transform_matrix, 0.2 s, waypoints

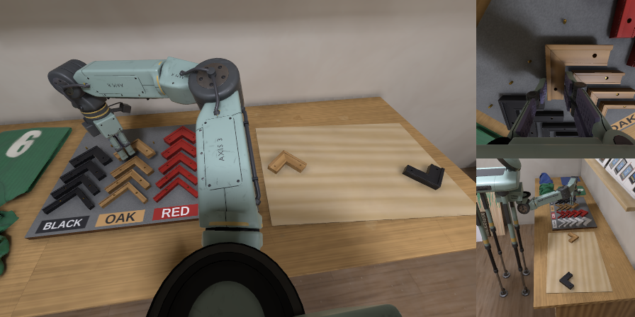R 713 312 60, 0 0 -100, -72 -69 0, 29. Base. Head -8 50. Camera 232 -11 526, 64 -9 -77, -14 -99 0
matrix: 0.692 -0.722 -0.001 0.713 -0.722 -0.692 -0.001 0.312 0.000 0.001 -1.000 0.060; gripper: 0.029
base: 0.000 0.000 0.000
head: -0.141 0.872

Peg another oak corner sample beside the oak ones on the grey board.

matrix: 0.692 -0.721 -0.001 0.713 -0.721 -0.692 -0.002 0.312 0.001 0.002 -1.000 0.059; gripper: 0.021
head: -0.139 0.871
